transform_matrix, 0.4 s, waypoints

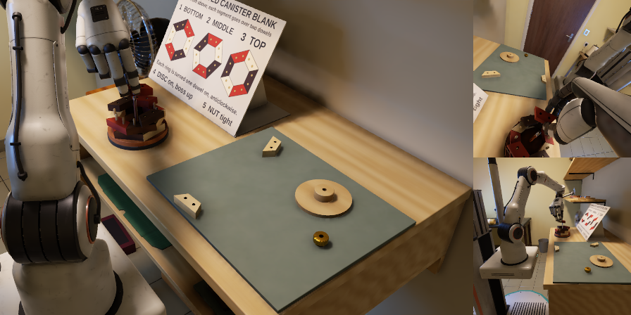R 362 349 153, 13 -8 -99, -40 -92 2, 21, tips 22 46 176, 33 88 178, 9 88 177, -15 61 79, -31 60 72. Base. Camera -53 -600 661, 50 65 -57, 80 -60 2
matrix: 0.908 -0.398 0.131 0.362 -0.391 -0.917 -0.081 0.349 0.152 0.022 -0.988 0.153; gripper: 0.021; thumb: 0.022 0.046 0.176; index: 0.033 0.088 0.178; middle: 0.009 0.088 0.177; ring: -0.015 0.061 0.079; little: -0.031 0.060 0.072
base: 0.000 0.000 0.000

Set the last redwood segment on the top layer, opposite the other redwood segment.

matrix: 0.756 -0.647 0.104 0.342 -0.635 -0.762 -0.127 0.354 0.161 0.030 -0.986 0.147; gripper: 0.007; thumb: 0.023 0.058 0.173; index: 0.032 0.081 0.176; middle: 0.008 0.082 0.175
